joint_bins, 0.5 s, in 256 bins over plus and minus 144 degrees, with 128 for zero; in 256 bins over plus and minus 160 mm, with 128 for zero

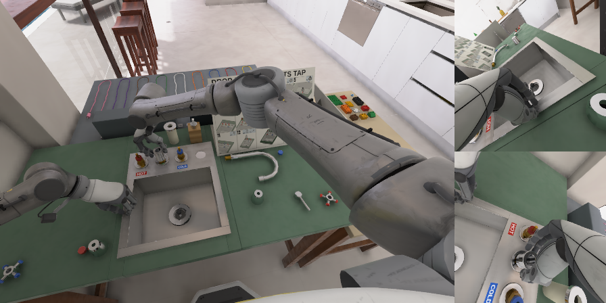R joints 83 9 -89 64 89 -54 -3, 660 143 912, -8 -30 -95, 27 91 -31, 40, tips 14 22 134, 25 79 136, 7 79 136, -11 43 71. L joints 27 68 -47 121 90 -54 -47, 465 259 870, 0 -1 -100, 0 100 -1, 5, tips 17 -40 135, 26 -61 135, 7 -61 135, -11 -44 71. Torso joints 802. Base. Head -12 50. Camera 130 -14 1496, 63 -14 -77, -21 -98 0

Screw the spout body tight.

128 128 129 127 130 128 123 92 128 129 128 128 126 128 128 126 128 128 128 128 128 128 128 128 128 128 128 23 128 128 128 128 128 128 128 128 128 128 128 128 128 128 128 128 128 128
